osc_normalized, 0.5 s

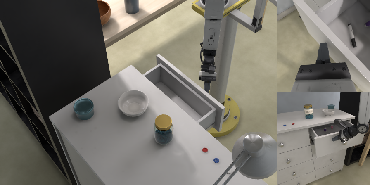R 417 271 115, 57 53 -63, 77 -60 20, 0. Camera 1283 994 1496, -36 -52 -78, -78 63 -6

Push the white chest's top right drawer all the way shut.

[0.575, 0.011, -0.007, 0.064, -0.077, -0.241, 1.00]
